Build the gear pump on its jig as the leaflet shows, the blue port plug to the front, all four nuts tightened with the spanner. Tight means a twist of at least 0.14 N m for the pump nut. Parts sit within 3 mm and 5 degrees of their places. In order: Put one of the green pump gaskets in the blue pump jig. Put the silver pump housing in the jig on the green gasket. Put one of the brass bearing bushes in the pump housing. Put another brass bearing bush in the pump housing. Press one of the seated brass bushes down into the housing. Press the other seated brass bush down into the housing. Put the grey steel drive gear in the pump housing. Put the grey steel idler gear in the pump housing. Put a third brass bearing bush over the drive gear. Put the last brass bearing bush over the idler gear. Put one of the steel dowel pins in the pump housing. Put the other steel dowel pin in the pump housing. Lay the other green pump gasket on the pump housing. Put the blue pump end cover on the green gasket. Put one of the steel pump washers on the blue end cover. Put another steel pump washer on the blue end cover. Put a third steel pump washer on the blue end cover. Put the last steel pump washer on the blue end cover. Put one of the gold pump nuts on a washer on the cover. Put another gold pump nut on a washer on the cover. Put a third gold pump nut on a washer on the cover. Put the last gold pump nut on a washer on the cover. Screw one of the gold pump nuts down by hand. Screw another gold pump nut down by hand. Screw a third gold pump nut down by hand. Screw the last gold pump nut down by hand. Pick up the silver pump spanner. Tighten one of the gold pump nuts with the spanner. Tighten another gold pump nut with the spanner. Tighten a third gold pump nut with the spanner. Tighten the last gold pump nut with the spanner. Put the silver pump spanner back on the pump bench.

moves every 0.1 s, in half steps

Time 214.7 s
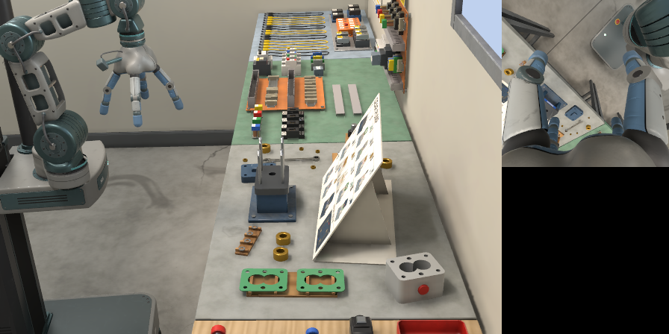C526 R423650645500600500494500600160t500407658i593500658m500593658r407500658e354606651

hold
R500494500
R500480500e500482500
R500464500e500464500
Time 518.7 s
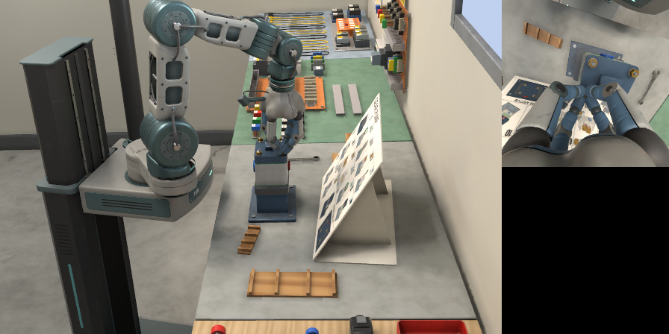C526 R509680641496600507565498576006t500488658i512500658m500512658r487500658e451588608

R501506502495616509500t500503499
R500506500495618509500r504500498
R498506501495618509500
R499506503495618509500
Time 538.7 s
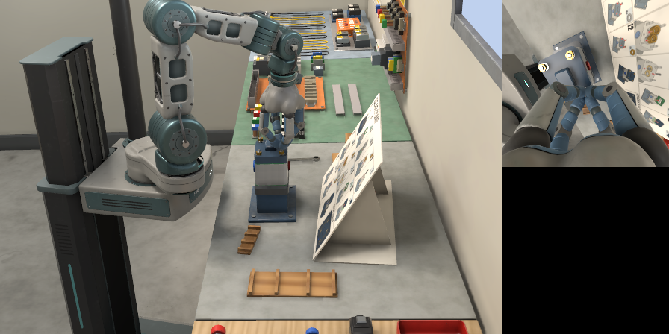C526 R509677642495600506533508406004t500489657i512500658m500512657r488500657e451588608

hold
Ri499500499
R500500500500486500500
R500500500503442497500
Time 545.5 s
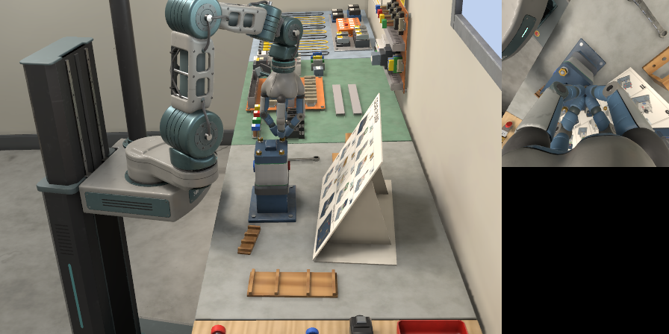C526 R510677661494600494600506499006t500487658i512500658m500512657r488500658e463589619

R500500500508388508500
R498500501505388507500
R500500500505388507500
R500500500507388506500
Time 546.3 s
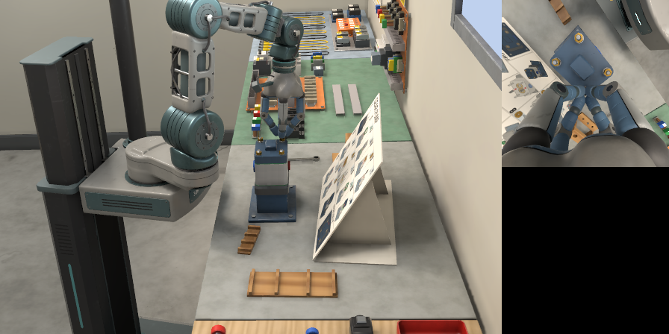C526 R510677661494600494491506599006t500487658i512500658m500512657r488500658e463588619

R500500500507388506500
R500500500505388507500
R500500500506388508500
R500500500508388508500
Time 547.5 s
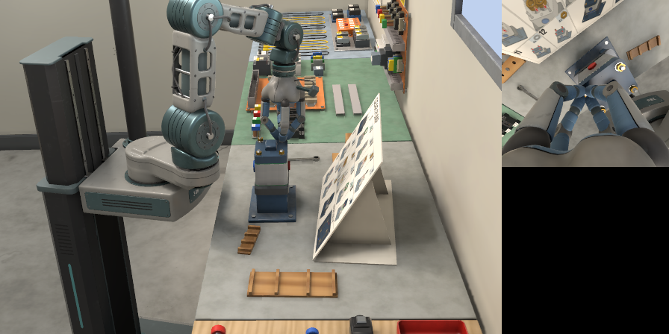C526 R510680661494600494400495504006t500487658i513500658m500512657r488500658e464588620

R497506499493614494500
R497506499493614494500t500502499i498500500
R497506499493614494500i498500499
R497506499493612494500i498500499
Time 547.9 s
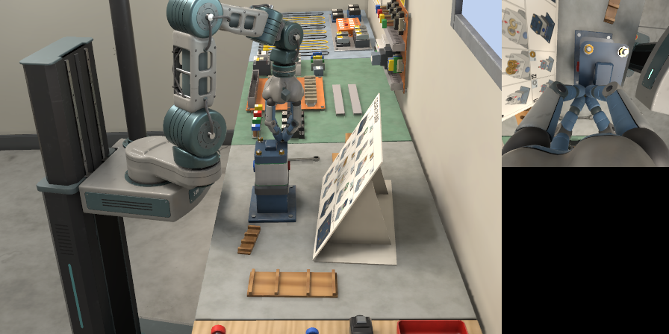C526 R510680661494600494436501577006t500487658i512500658m500512658r487500658e464588620

R497506499493612494500t500503499r502500499
R497506499493614494500t500503498i498500499m500498500
R498506501493614494500r503500499e504506498
R498506501493612494500
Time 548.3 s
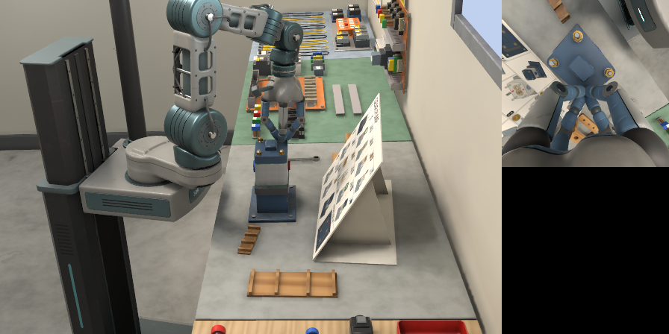C526 R510680661494600494513507599005t500488657i512500658m500512658r487500658e464589620

R497506499493612494500t500503499
R499506498493614494500m500498499r504500498
R497506499493614494500r505500498
R497506499493614494500t500503499
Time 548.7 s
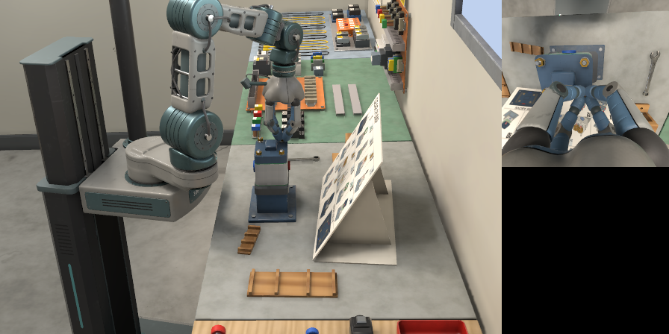C526 R510680661495600494582508557005t500489657i512500657m500512658r487500658e464589620

R497506499493612494500m500497498r505500498
R497506499493612494500r505500498
R497506499493614494500i498500499
R500506500493614494500r505500497
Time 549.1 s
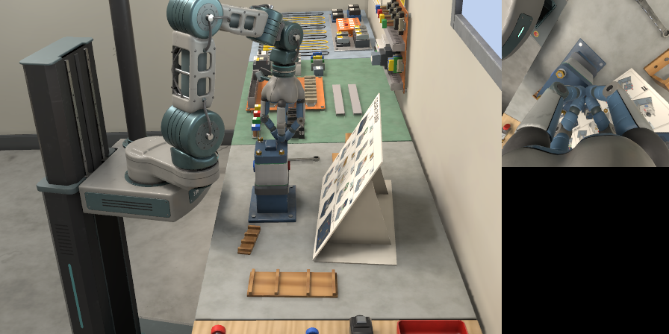C526 R510680661494600494597504478005t500489657i512500657m500513658r488500658e464589620

R498506501492612492500m500496498
R497506499492612492500t500501500r506500498
R499506498493614494500i497500500
R499506498493614494500m500495498
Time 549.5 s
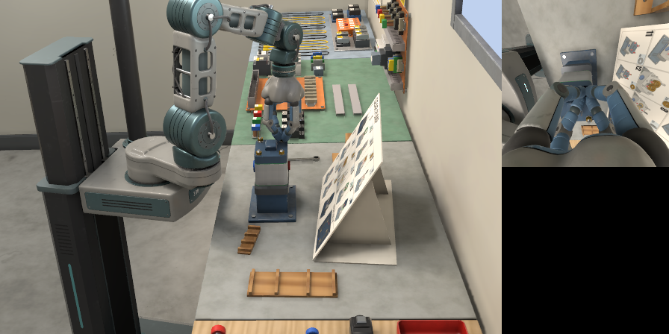C526 R510680661494600494550497413004t500489657i512500658m500513658r489500657e464588620

R498506501492614492500r504500498
R497508499492614492500
R499508498493612494500t500500499i496500498r503500498
R499506498495606493500t500499500r502500499
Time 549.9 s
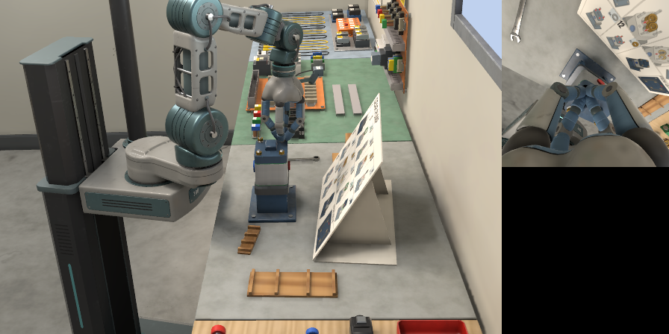C526 R510680661494600494470492405004t500489657i513500659m500512657r490500657e464588621

R497506499496568495500m500496498
R498506501497526499500r501500499
Ri495500498
hold
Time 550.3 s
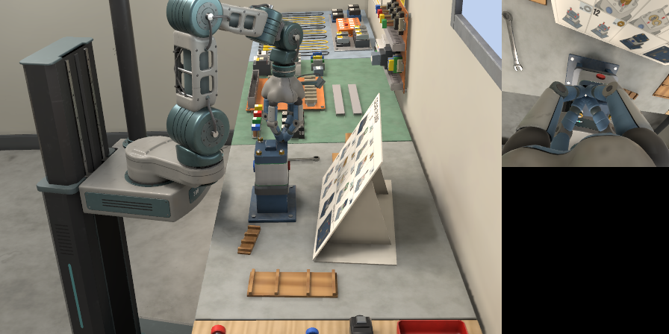C526 R510680661494600493443491418004t500488657i513500658m500511657r489500657e464588621

R497504499501492502500
R497492499503450503500i495500497m500497499r501500500
R498480501505406507500i494500497r501500500
R500482500506386508500i496500498m500499500r499500501
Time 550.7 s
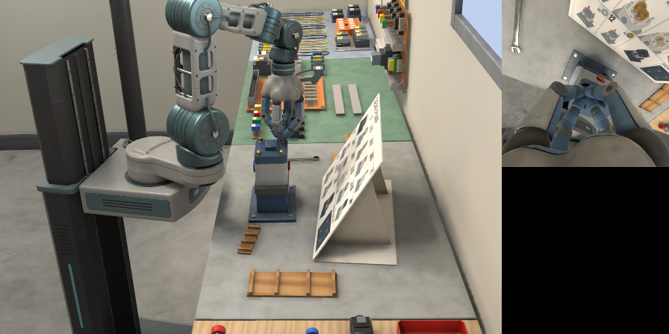C526 R510678661494600493475492403004t500488658i512500658m500511657r489500657e463588620

R500492500508382508500t500500499i499500499m500501500r498500500
R500500500508380508500t500500499m500501500
R500500500508380508500i499500500
R500500500506380508500i499500500
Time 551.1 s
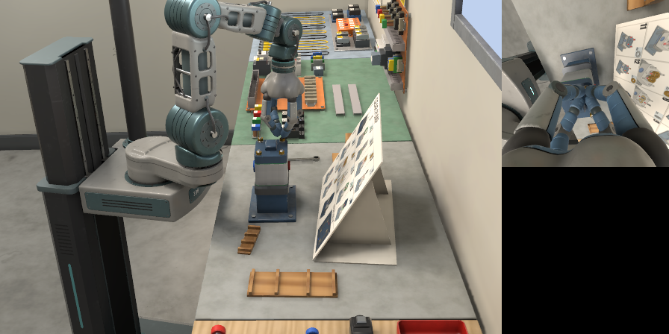C526 R510677661494600494559498419006t500487657i512500658m500513658r487500657e463588620

R500500500506380508500t500500501
R500500500508380508500r501500500
R502500499508380508500
R500500500508380508500
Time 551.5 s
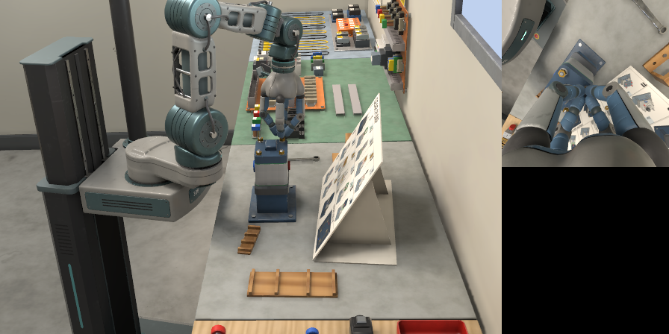C526 R510677661494600494600505495007t500487658i512500658m500513658r487500657e463588619

R500500500506380508500r501500500
R500500500506380508500
R500500500508380508500
R500502500508382508500r501500500
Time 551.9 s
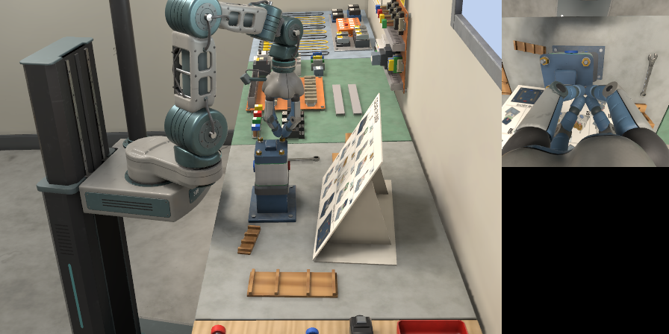C526 R510677661494600494566509575007t500487658i512500658m500513658r487500658e463588619

R500500500508382508500
R500500500508380508500
R500500500507380506500
R500500500507380506500t500501500
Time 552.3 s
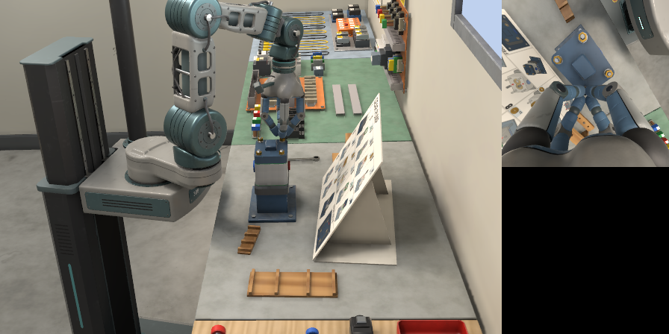C526 R510677661494600494483505598007t500487658i512500658m500513658r487500658e463588619

R500500500506380508500
R500500500506380508500t500501499
R500500500508380508500
R500500500507380506500
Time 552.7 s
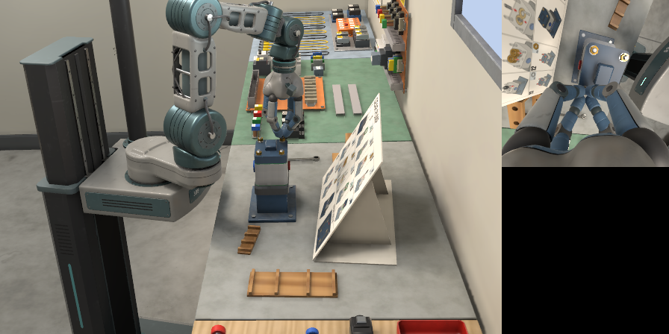C526 R510677661493600494413497549006t500488658i512500658m500513658r487500658e463588620

R500502500507380506500
R498508501508380508500
R500516500508396508500
R499518498501476502500
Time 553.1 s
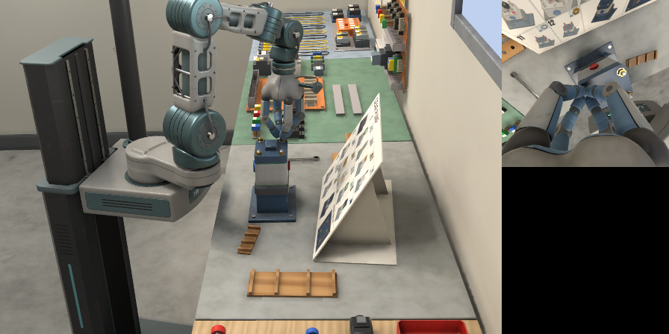C526 R510679661494600494406492467006t500487657i512500658m500513658r487500658e464588620

R500514500496562495500
R498508501494604492500
R499506498492612492500r502500499
R499506498493614494500t500501500i498500499
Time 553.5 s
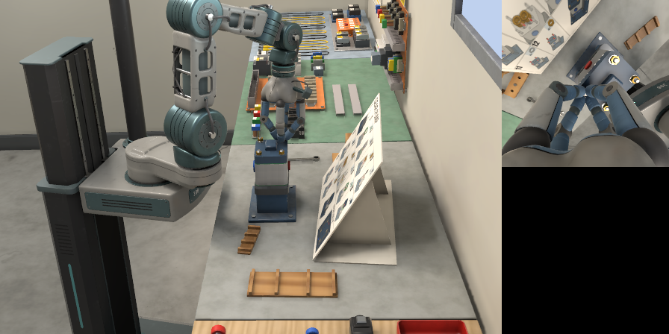C526 R510680661495600494403497526006t500488657i513500658m500513658r487500658e464588620

R499506498493614494500m500498499
R497506499493614494500t500502500
R498506501493614494500i498500499
R497506499493612494500m500498500
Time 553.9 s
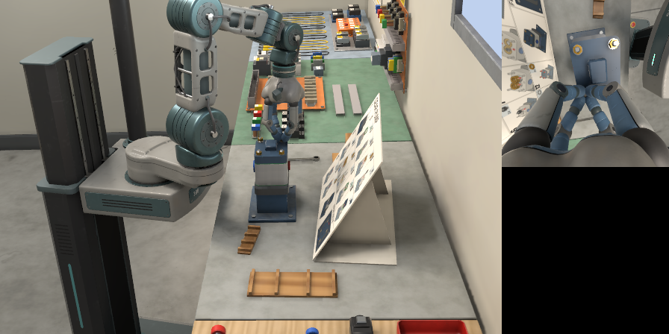C526 R510680661494600494454503589006t500487658i513500658m500513658r487500658e464588621

R497506499493612494500r503500499
R498504501493614494500t500503499i497500499m500497499e503504497
R498504501492614492500m500497499r504500499
R497506499492614492500
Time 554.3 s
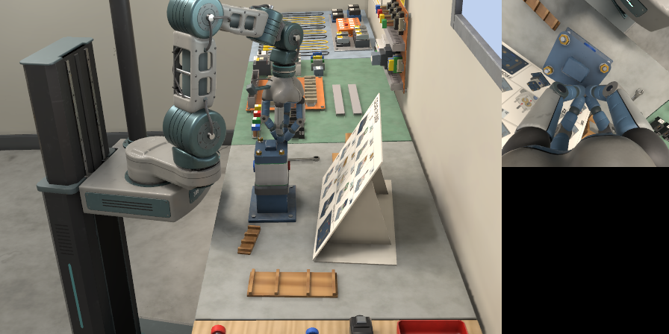C526 R510680661495600494534508594005t500488658i512500658m500512658r487500658e464589620

R500506500493614494500t500503499r505500499
R499506498495612493500r505500498
R497506499495612493500t500503498
R498506501493614494500t500503498i497500498m500497498r505500497
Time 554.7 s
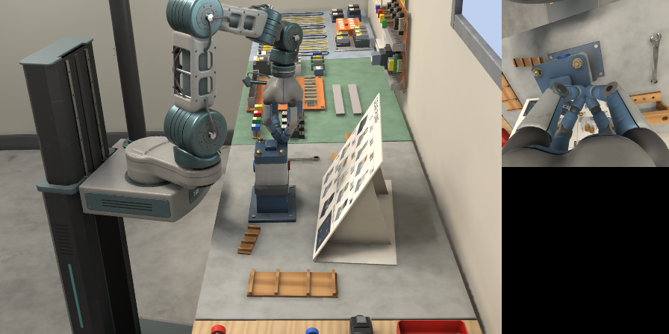C526 R510680661495600494592507538005t500488658i512500658m500512658r487500658e464588620

R498506501493614494500m500496498r505500497
R497506499493614494500
R499504498493614494500r506500498
R498504501493612494500
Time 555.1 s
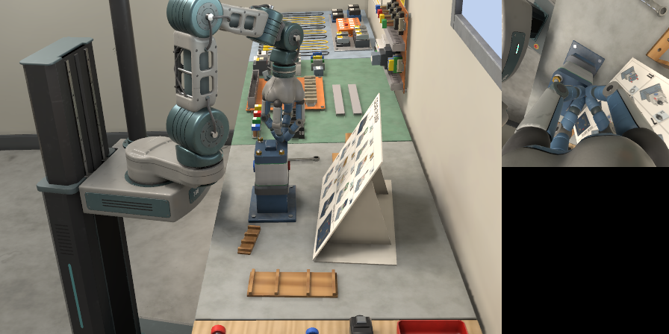C526 R510680661494600494590503457005t500489657i512500657m500513658r488500658e464588621

R498506501492612492500i497500499m500495498r505500498
R497506499492614492500
R497504499492614492500r505500497
R499504498495614493500i497500499m500494497r505500497e503502497
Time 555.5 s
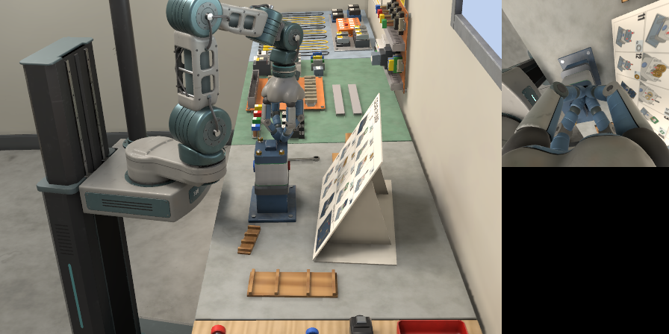C526 R510680661494600493530495405004t500489657i512500657m500512658r489500658e463588621

R500506500495612493500
R499506498492612492500t500501500
R498506501493606494500
R500504500497568497500
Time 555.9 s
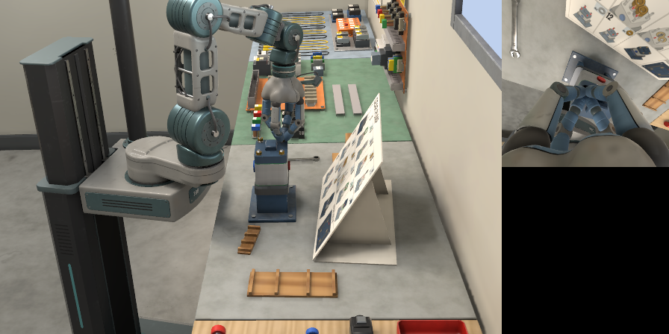C526 R510680661494600494452492413004t500489657i512500657m500512657r490500657e463588621

R499504498497526499500t500501500i496500499r503500499
Rt500501500r502500499
R498506501500502500500t500500499
hold
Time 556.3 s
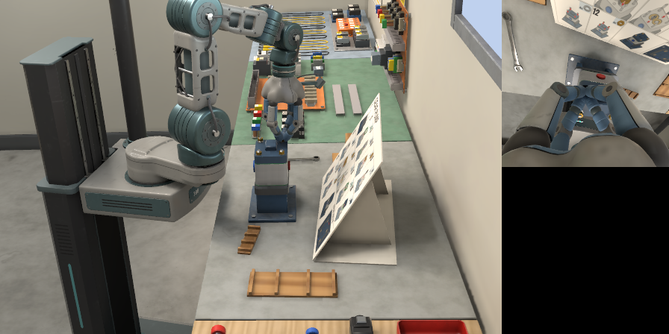C526 R510680661494600494442492419004t500489657i512500658m500512657r490500657e463588621

Rr501500499
R500502500501492502500
R500490500502452504500m500496498
R500480500505408507500t500501501r501500500
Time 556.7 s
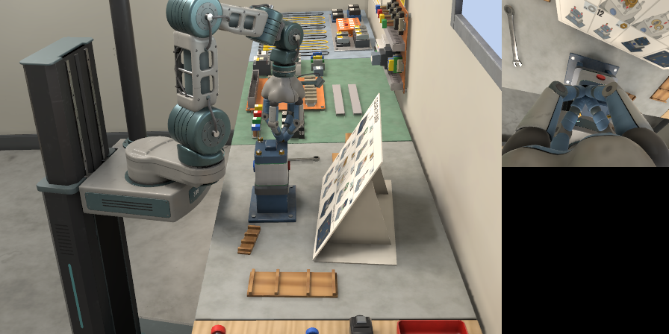C526 R510679661494600494454492411004t500488657i512500658m500511657r489500657e463588621

R498482501508386508500t500500501m500498499r500500501
R499492498508382508500i499500499m500501500r499500500
R500498500508382508500i500500499
R500500500508382508500
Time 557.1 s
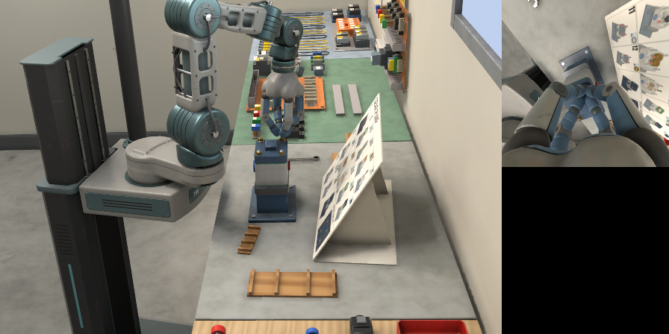C526 R510677661494600494538497407006t500488658i512500658m500512657r487500657e463588620

R500500500508382508500
R500500500507382506500
R500502500505382507500
R500500500506382508500
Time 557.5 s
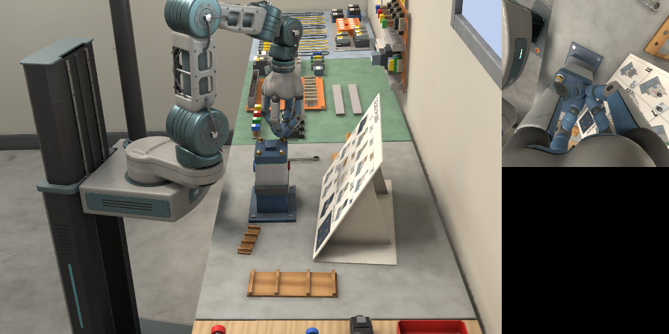C526 R510677661494600494595503470006t500488658i513500658m500512657r487500657e463588620

R500500500508382508500
R500500500508382508500
R499500498508382508500
R500500500506382508500
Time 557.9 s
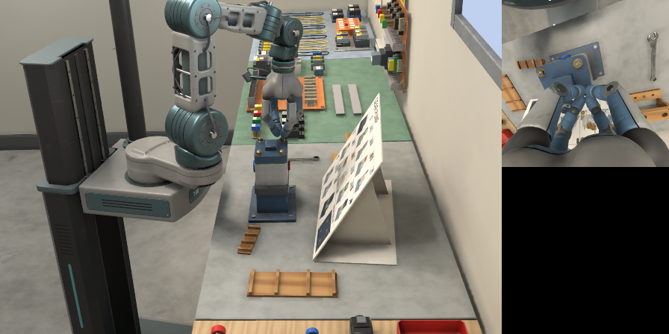C526 R510677661494600494584508554006t500488658i513500658m500512657r487500657e463588619

R500500500507382506500
R501500502507382506500
R500500500506382508500
R500500500506382508500
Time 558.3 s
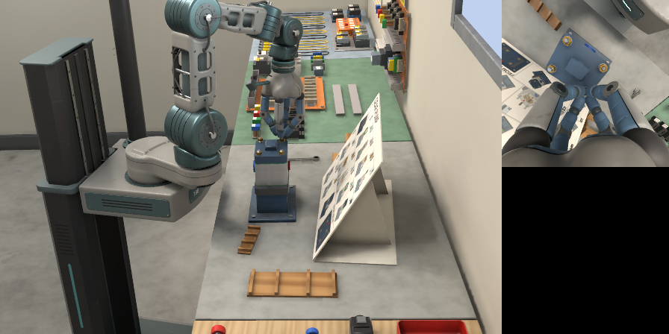C526 R510677661494600494511507599006t500488658i513500658m500512657r487500657e463588620

R500500500508382508500
R500500500508382508500
R500500500508382508500
R500502500507382506500
